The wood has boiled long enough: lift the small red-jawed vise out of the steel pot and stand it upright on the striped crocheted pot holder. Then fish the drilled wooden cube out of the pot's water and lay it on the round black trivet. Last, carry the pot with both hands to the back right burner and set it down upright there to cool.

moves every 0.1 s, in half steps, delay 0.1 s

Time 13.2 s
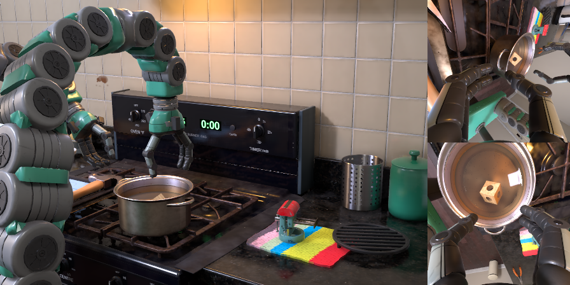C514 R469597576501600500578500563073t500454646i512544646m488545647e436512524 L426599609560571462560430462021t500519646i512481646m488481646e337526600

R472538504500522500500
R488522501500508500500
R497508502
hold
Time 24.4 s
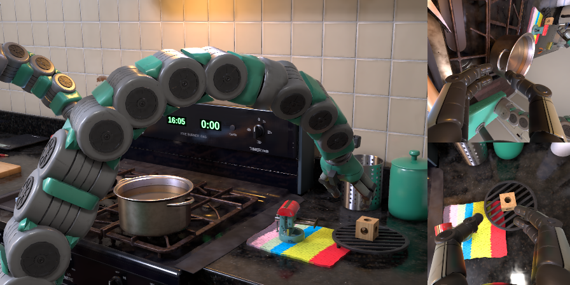C514 R575606547530581551578510438050t500466646i512532647m488532647e502528487 L426599609560571462560429462021t500519646i512481646m488481646e337526600

R395468483508500539500t500512500i500488500m500488500
R392476485508500539500t500503499i500497499m500497499
R392478488507500538500t500508498i500493498m500493498e467474477
R392482488505500539500t500503500i500497500m500497500
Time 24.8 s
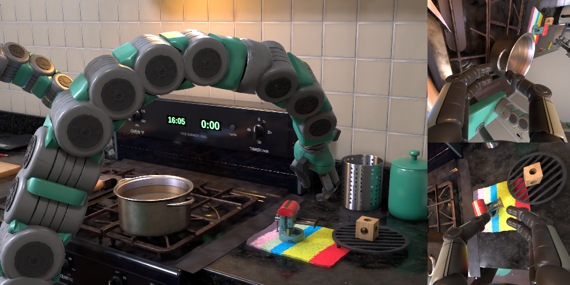C514 R553600544511583555571533438027t500477645i512521647m488521647e494520480 L426599609560571462560429462021t500519646i512481646m488481646e337526600

R392484488503500540500t500506499i500495499m500495499
R390482489503498540500t500499501i500500501m500500501
R392482488505498539500t500502499i500498499m500498499
R392484488505498539500t500499501i500501501m500501501
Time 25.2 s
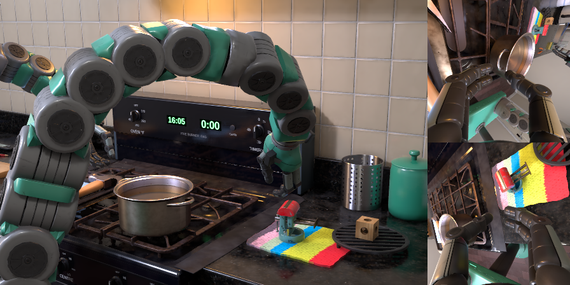C514 R534597542492582557561549438019t500481645i512517646m488517646e487516475 L426599609560571462560429462021t500519646i512481646m488481646e337526600

R390488489503498540500i500501500
R389492495502496542500
R393498499501496537500
R401506509501496527500
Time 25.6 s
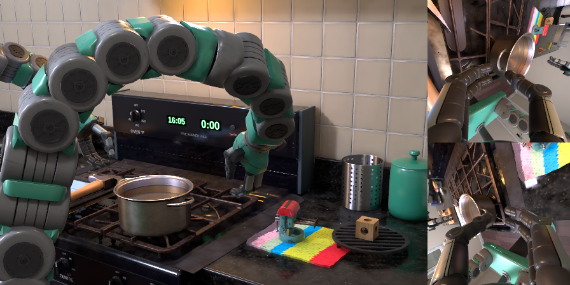C514 R511595540471575559547565440021t500480645i512518646m488518647e482514470 L426599609560571462560429462021t500519646i512481646m488481646e337526600

R412518517501498514500
R438524521501498507500
R462522519
R483514513
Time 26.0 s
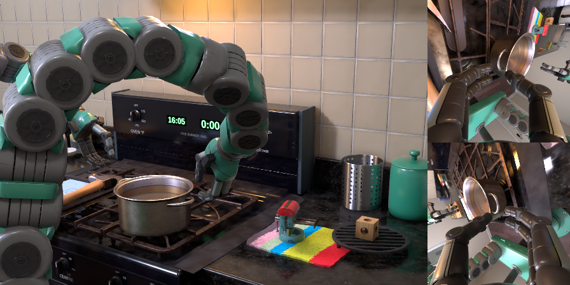C514 R494597542462571559539571441021t500480646i512519646m488519647e477514470 L426599609560571462560429462021t500519646i512481646m488481646e337526600

R495506506
hold
hold
R496510508 L508510494
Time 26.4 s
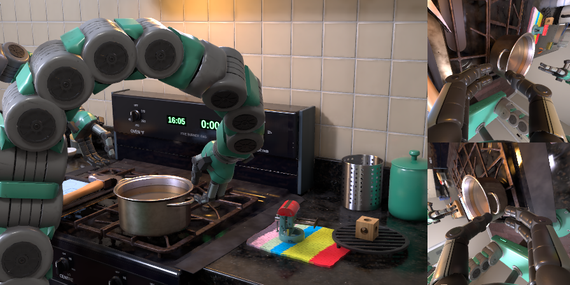C514 R491599544461570559539571441021t500480646i512519646m488519647e476515471 L426599609560571462560429462021t500519646i512481646m488481646e337526600

R489522519 L519524488
R482536532500498500500 L530538480
R478542537 L536544477
R478544537 L537544476
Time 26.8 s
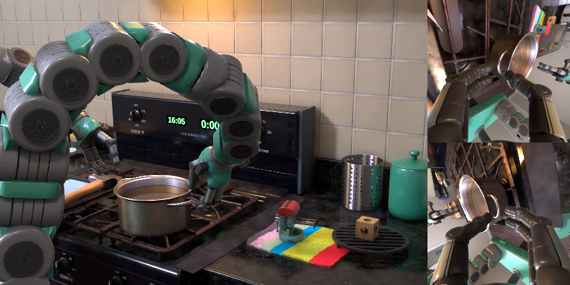C514 R489604549460570559539571442021t500480646i512519646m488519647e477517474 L431604606559571462560429462021t500519646i512481646m488481646e340528601

R480538533 L531540478
R481530525 L525530483
R489524519t500503500i500498500m500496500 L519522488t500497500i500502500m500502500e509516505
R494518515t500505500i500496500m500494500 L515516491t500495500i500505500m500505500
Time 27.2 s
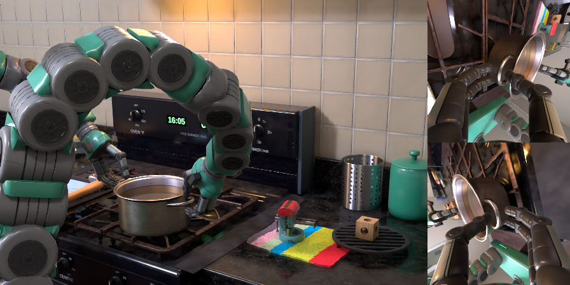C514 R485612555460570559539571441021t500480646i512519646m488519647e479521479 L437612602559571462560429462021t500519646i512481646m488481646e346531602

R493514513t500505500i500496500 L512514493t500495500
R493508508t500505500i500496500m500494499 L508510497t500495500i500505500m500505500
Rt500505500i500495500m500494499 Lt500495500i500505500m500505500
Rt500505500m500494500 Lt500495500i500505500m500505500
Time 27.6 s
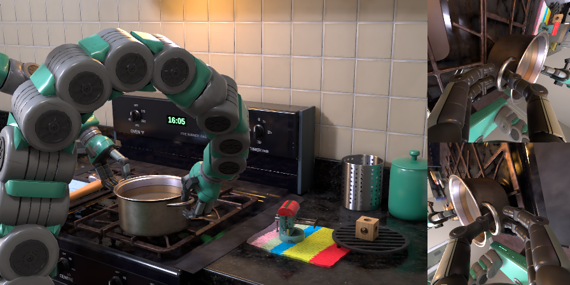C514 R484614557460570559539571441010t500486646i512514646m488512647e480523481 L439614600560571462560429462010t500513646i512486646m488486646e347534603

Rt500505500i500495500m500495500 Lt500495500i500505500m500505500
Rt500505500i500495500m500495500 Lt500495500i500505500m500505500
Rt500505500i500495500m500496500 Lt500495500i500505500m500505500
Rt500500499i500495500 Lt500499500i500502500m500502500
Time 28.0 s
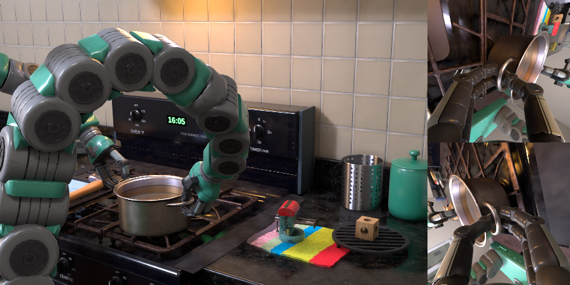C514 R484614557460570559539571441000t500491646i512509647m488506647e480523481 L439614600560571462560429462000t500508646i512492647m488492647e347534603

Rt500503498i500499499m500498499 Lt500493497i500505498m500505498
Rt500513493i500493496m500492495 Lt500483491i500512494m500512494
R500496500t500523487i500486492m500484491 L500496500t500474483i500519489m500519489
R500490500t500528482i500481489m500480488 L498490501t500474482i500519489m500519489
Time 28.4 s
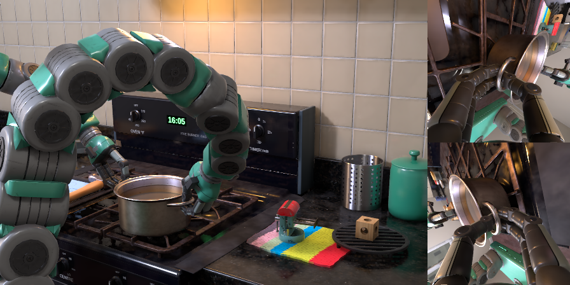C514 R484614557460570559539571441000t500494645i512504645m488502645e480523481 L439614600560571462560429462000t500504645i512497645m488497645e348534603

R502480499 L498480501t500474483i500518490m500518490
R503472498t500524484i500482490 L498472504
R505466496 L496466505t500476484
R505468496 L496466505
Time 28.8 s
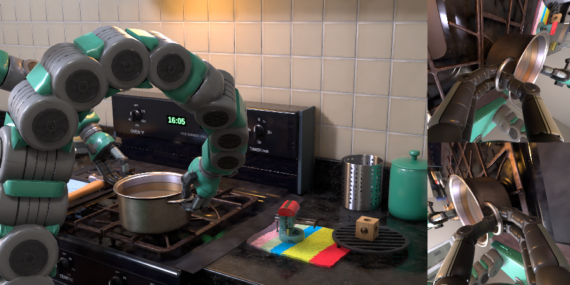C514 R483611558460571558539571441000t500497643i512503644m488502645e478521482 L439611600559571462560430462000t500501644i512497645m488497645e348532602

R505472496 L496470505i500519490
R505478496 L495478504
Ri500481490 L495484504m500519490
R506490495
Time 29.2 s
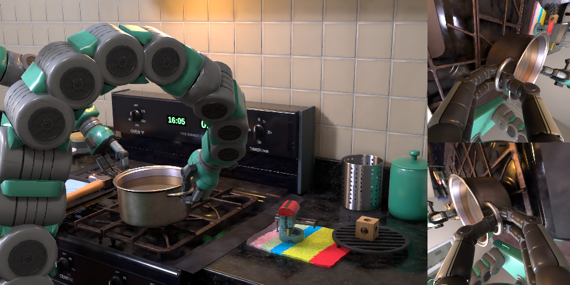C514 R483607558460571559539571441000t500497643i512503644m488502645e476519481 L439607600559571462560430462000t500501644i512498645m488497645e348530600

hold
R505494496t500523485i500481489 Lt500476483i500519489
Lm500519489
R506494498 L498494507
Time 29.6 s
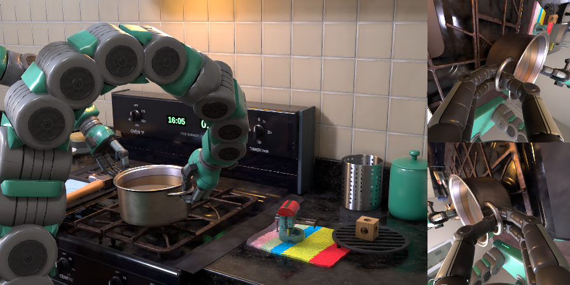C514 R483607558460571559539571441000t500497643i512503645m488502645e476519481 L440607600560571462560430462000t500502644i512498645m488497645e348529600

R510494503i500483490 L501494512
R517494512 L508492519
R524494524 L515492532
R535494539m500481489 L526494546
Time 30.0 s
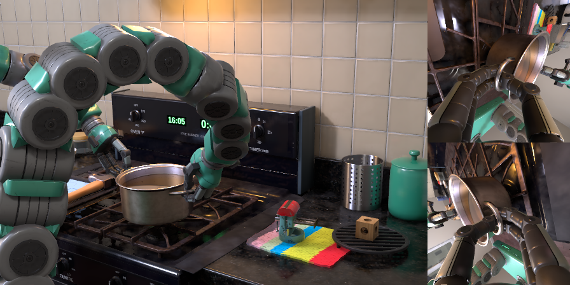C514 R485607560460571559539571441000t500498643i512503644m488502645e477519483 L441607602559571462560429462000t500502644i512498645m488498645e349530601

R545494551 L537494560
R556492565t500523484 L549494576
R563494575i500482489 L555494584
R571494584i500483490 L561494592
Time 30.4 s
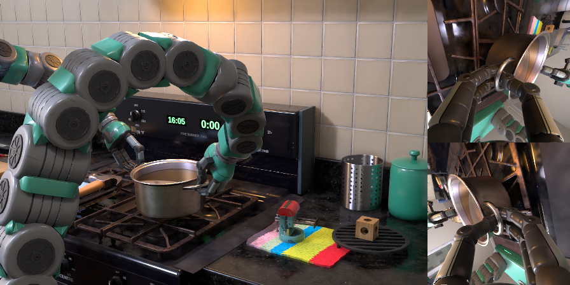C514 R494607572460571558539571441000t500498643i512503644m488502645e483522492 L450607614559571462560429462000t500501644i512499645m488498645e358532607

R573494588 L562494596
R572492586t500523484i500482490 L562494596
R568492581 L560494590
R562496571 L553498581
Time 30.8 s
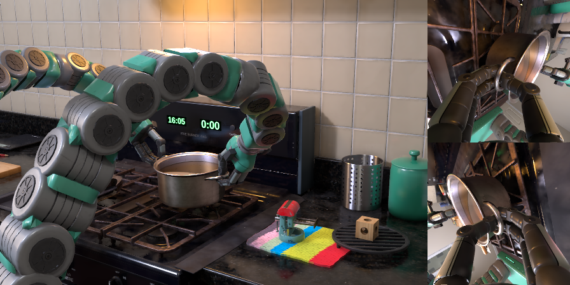C514 R507607590459571558540570441000t500498643i512502644m488502645e493529508 L463607632559571462560430462000t500501644i512499645m488498645e376538616

R555502561 L545500571
R543504545 L531504557
R533508533 L523510543
R522510518m500481489 L512514529
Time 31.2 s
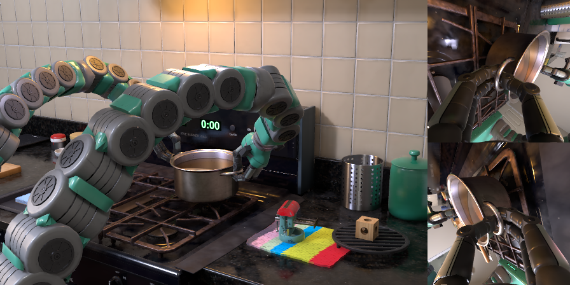C514 R516609602460571558539571441000t500498643i512502644m488502645e502538518 L472609644559571462560430462000t500501643i512499645m488498645e391547622

R516510508 L503512518
R510510500 L497512510
R508510497 L495510506
R506508495 L494508505
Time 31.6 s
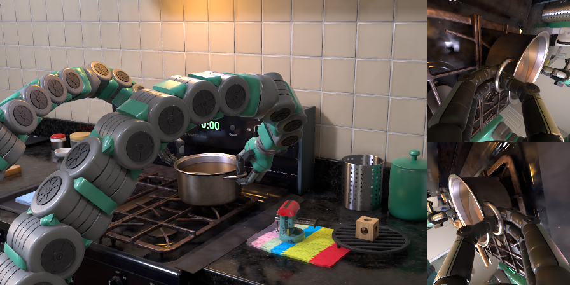C514 R517613605460571558539571441000t500499643i512502645m488501645e504542521 L474612647559571462560430462000t500501643i512499645m488499645e395552624

R506506495 L494508505500498500500
R506504495 L495506506
R505506494 L495508506
R505506494 Le499510498
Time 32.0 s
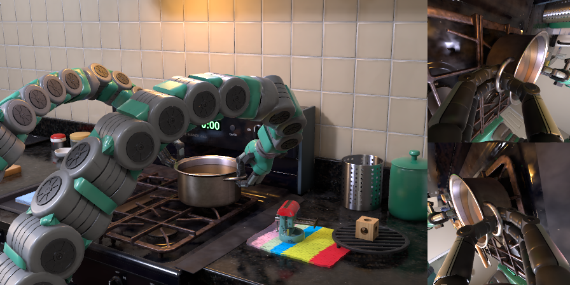C514 R518614605460570559539571441000t500498643i512501644m488500644e504543521 L474614647560571462560429462000t500501643i512500644m488500644e395552624

Lm500517490
hold
Rt500524484 L494504505
Rt500518489i500489493m500488493 Lt500481488i500513493m500513493
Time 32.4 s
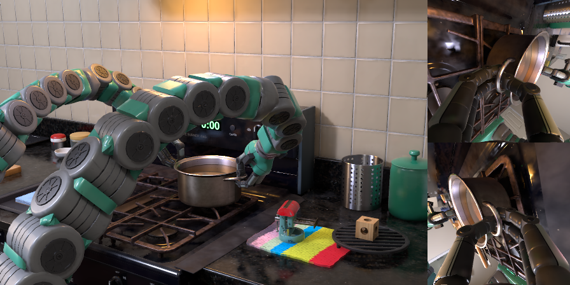C514 R517615605460571559539571441000t500498643i512501644m488499644e504543521 L474614647560571463560430462000t500501643i512500644m488500644e395553624

Rt500506497i500496498m500496498 Lt500493497i500504498m500504498
R506502495t500497501i500502501m500504501 Lt500502500i500498500m500498500
Rt500491501i500510501m500511501 Lt500509501i500491501m500491501
Rt500486501i500516502m500517502 L497502502t500514501i500485502m500485502
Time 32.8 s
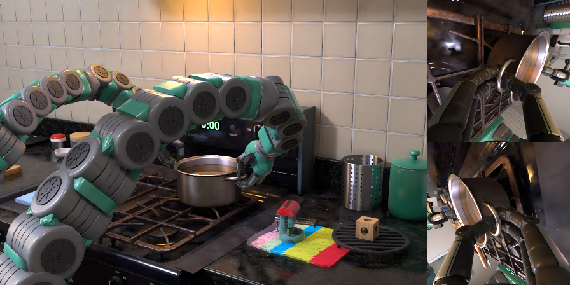C514 R518615605460571559539571441000t500496644i512501644m488500645e504543521 L474614647560571463560430462000t500504644i512499645m488499645e395553624

Rt500485501i500516502m500516502 Lt500517501i500483502m500483502
Rt500489501m500511501
Rt500495500m500506500 Lt500505500
Rt500498500 Lt500503500
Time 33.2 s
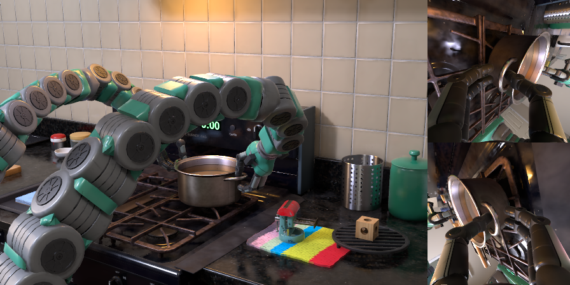C514 R518615604460571559539571441020t500481645i512518647m488517646e505543521 L473615648560571463560430463019t500519645i512482646m488483646e395553624

Ri500501500 Lt500503501
Rt500498501i500501500
R499498498 L500498500t500504501
R502494496 L498494501t500504502
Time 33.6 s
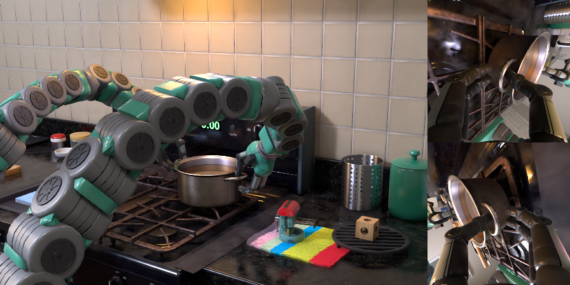C514 R518615604460571559539571441022t500481645i512519647m488519646e505543521 L473615648560571463560429463020t500519645i512481647m488481647e395553624

R509484488t500497501 L489486506
R514474479 L479474512t500504502
R520460464t500499500 L462460519t500504501
R523448452t500498500i500503500m500503500 L449448522t500502499i500497500m500497500
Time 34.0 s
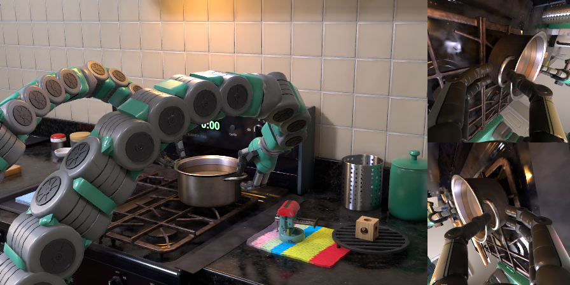C514 R520611601460571559539571441024t500478646i512519647m488519646e505541519 L470611649560571463560429463024t500522646i512481647m488481647e393552624

R515440435t500493500i500509500m500509500 L436438512t500506499i500492500m500492500
R501438426t500487500i500514500m500514500 L429436497t500511499i500487500m500487500
R490440425t500487500i500514500m500514500 L428442485t500512500i500486500m500486500
R485450435i500509500m500509500 L435452485t500509500
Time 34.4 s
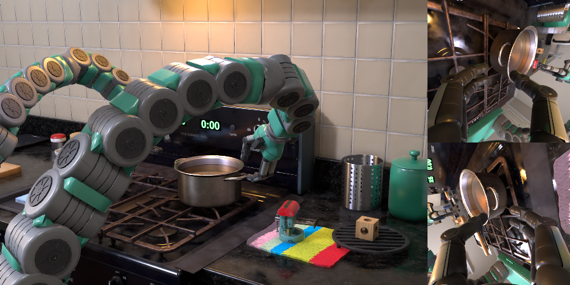C514 R522601590461570559539571441037t500472646i512526647m488526646e504534508 L459600651560571463560429463036t500528646i512475647m488475647e383545624

R488464449 L452462484
R490474465 L465476487
R495488481 L482488493
hold
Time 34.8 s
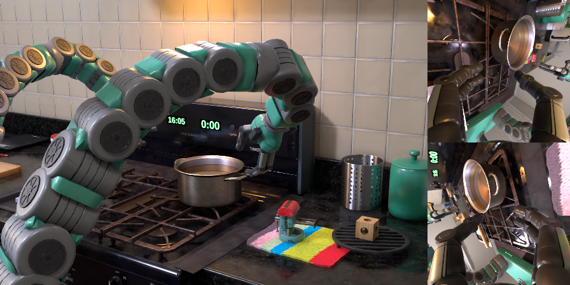C514 R520592579461570559539571442054t500464646i512535647m488535646e500526499 L448593648560571463560429463054t500536646i512465647m488465647e372537621

L500500500
hold
hold
hold
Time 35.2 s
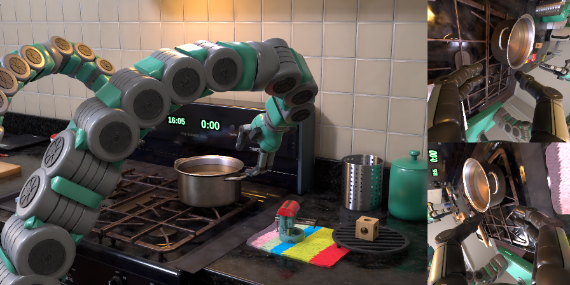C514 R520592578460571559539571441054t500464646i512535647m488535646e500526498 L447592647560571463560429463054t500536646i512465647m488465647e372537621

hold
hold
hold
hold
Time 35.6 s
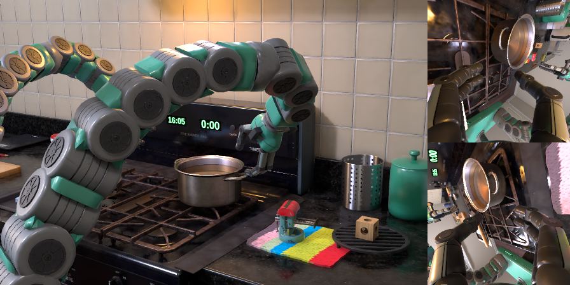C514 R520592578460571559539571441054t500464646i512535647m488535646e500526498 L447592648560571462560429463054t500536646i512465647m488465647e372537621

hold
hold
hold
hold
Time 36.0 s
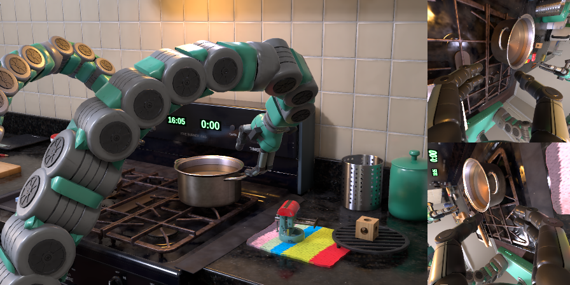C514 R520592578460571559539571441054t500464646i512535647m488535646e500526498 L447592648560571463560429463054t500536646i512465647m488465647e372537621

hold
hold
hold
hold
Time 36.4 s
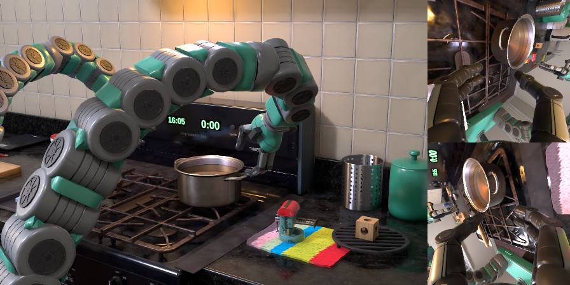C514 R520592578460571559539571441054t500464646i512535647m488535646e500526498 L447592648560571462560429463054t500536646i512465647m488465647e372537621

done
